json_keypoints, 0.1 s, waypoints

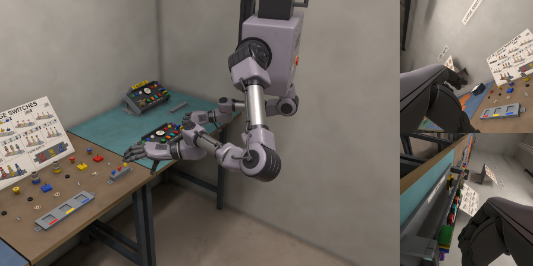R 442 -205 96, 89 -25 -38, 34 92 20, 0, tips 24 45 83, 20 48 125, 5 44 76, -11 39 70, -27 37 63. L 379 374 228, 60 22 -77, -72 -26 -64, 96, tips 15 12 123, 26 -105 124, 5 -106 125, -16 -106 122, -40 -102 103. Base. Camera -202 1332 981, 30 -82 -49, -94 -35 1
{"right": {"points": [334.8, -175.4, 141.3, 438.3, -214.5, 93.5, 445.1, -196.1, 97.5], "thumb": [24.3, 44.6, 83.2], "index": [20.4, 47.8, 124.8], "middle": [5.0, 43.8, 75.7], "ring": [-11.1, 39.1, 69.6], "little": [-26.8, 36.9, 62.8]}, "left": {"points": [306.0, 347.7, 319.6, 336.7, 358.6, 190.4, 420.4, 388.7, 264.9], "thumb": [15.0, 12.0, 123.1], "index": [25.9, -105.5, 124.4], "middle": [5.0, -106.2, 125.3], "ring": [-16.1, -106.3, 121.7], "little": [-39.7, -102.0, 103.2]}, "base": [0.0, 0.0, 0.000]}

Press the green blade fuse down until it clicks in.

{"right": {"points": [341.5, -197.6, 167.7, 435.9, -222.8, 97.3, 442.0, -204.3, 101.8], "thumb": [22.2, 44.0, 80.7], "index": [20.2, 46.5, 124.5], "middle": [5.0, 43.5, 75.3], "ring": [-11.1, 39.5, 66.9], "little": [-26.9, 36.6, 60.7]}, "left": {"points": [305.9, 347.5, 319.4, 336.6, 358.4, 190.2, 420.3, 388.5, 264.7]}, "base": [0.3, 0.2, 0.000]}
